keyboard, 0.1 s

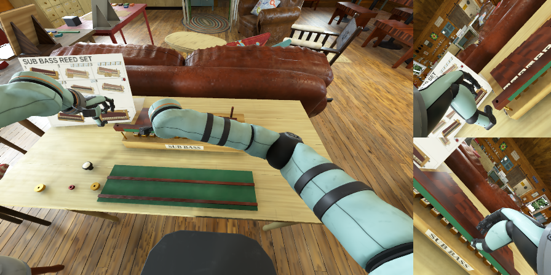R -94 398 348, 1 99 11, 5 -11 99, 16, tips 13 23 104, 20 52 106, 5 52 105. L -339 354 361, 1 100 5, -5 5 -100, 28, tips 13 -12 90, 13 -67 91, 6 -37 63. Base. Camera 1331, -1 79 61, 100 1 0

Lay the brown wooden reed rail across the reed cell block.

R> x15 L> d1 f11 w1
